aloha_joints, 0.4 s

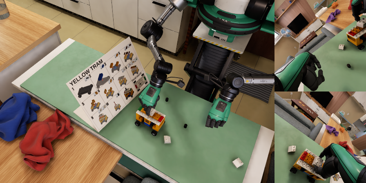R joints 45 24 -46 89 20 -77 44, 583 -111 136, 0 0 -100, 100 -4 0, 15, tips 16 25 124, 15 65 125, 7 45 63, -10 43 56, -22 41 51. L joints 60 50 -74 112 34 -70 66, 501 147 143, 1 -1 -100, -100 -1 -1, 0, tips 18 -37 106, 18 -57 108, 7 -44 74, -9 -40 66, -21 -39 59. Torso joints 338. Base. Camera 1111 146 1017, -53 -33 -78, -53 85 0
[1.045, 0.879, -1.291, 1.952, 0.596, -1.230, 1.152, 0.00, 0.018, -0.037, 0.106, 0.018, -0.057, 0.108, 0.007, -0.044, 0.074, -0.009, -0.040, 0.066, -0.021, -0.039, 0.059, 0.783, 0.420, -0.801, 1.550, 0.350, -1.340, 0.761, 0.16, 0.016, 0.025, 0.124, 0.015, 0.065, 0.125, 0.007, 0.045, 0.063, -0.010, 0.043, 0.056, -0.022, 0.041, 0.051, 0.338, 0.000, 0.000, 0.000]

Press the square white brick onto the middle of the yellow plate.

[1.045, 0.879, -1.291, 1.953, 0.596, -1.230, 1.152, 0.00, 0.018, -0.037, 0.106, 0.018, -0.057, 0.108, 0.007, -0.043, 0.074, -0.009, -0.040, 0.065, -0.021, -0.039, 0.060, 0.788, 0.420, -0.799, 1.552, 0.358, -1.345, 0.750, 0.01, 0.018, 0.049, 0.117, 0.019, 0.044, 0.118, 0.007, 0.044, 0.064, -0.010, 0.043, 0.055, -0.021, 0.041, 0.051, 0.338, 0.000, 0.000, 0.000]
